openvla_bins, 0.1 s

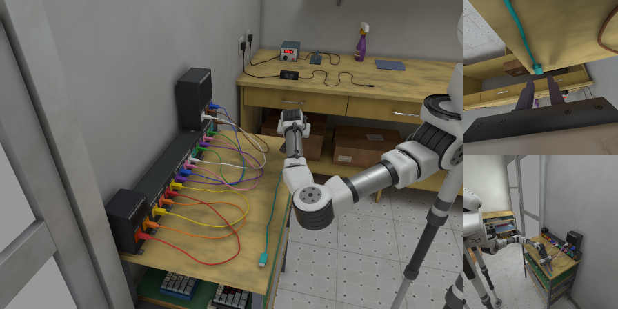R 242 -71 1319, 22 19 96, -96 -15 25, 27. Base. Camera 721, -2 -83 -56

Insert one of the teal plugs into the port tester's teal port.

128 132 131 128 128 128 62 128 128 128
